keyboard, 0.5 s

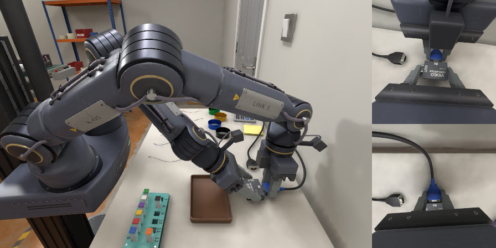R 213 408 392, -3 100 0, 0 0 -100, 33. L 165 408 396, 74 67 0, 0 0 -100, 66. Base. Camera 426, -2 47 88, 100 3 0

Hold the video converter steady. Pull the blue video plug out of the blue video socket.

R> d5 x33 L> f2 x10
